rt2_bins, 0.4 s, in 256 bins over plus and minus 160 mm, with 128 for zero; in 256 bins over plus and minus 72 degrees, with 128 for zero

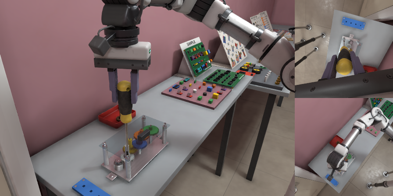R 413 469 1052, -1 1 -100, 69 72 0, 33. Base. Camera 12 692 1275, 73 -52 -44, -58 -82 1

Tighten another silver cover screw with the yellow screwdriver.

0 128 128 128 128 128 127 200 128 128 128
